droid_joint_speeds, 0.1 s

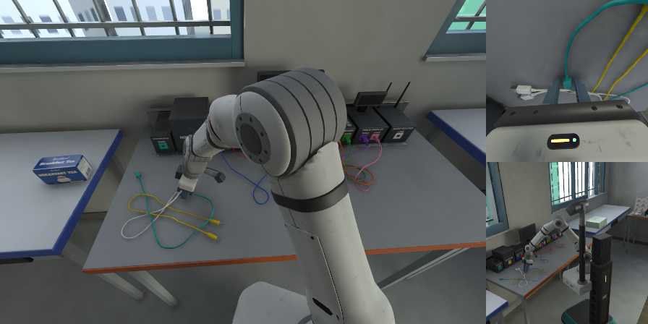R joints -54 30 107 27 32 -68, 350 489 16, -6 34 -94, -99 -17 0, 29. Torso joints 391. Base. Head 17 46. Camera 1 175 603, 66 21 -72, 30 -95 0

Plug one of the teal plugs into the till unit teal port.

[0.00, 0.01, -0.01, 0.00, 0.00, 0.00, 0.73, -0.001, 0.000, 0.000, 0.00, 0.00, 0.00]
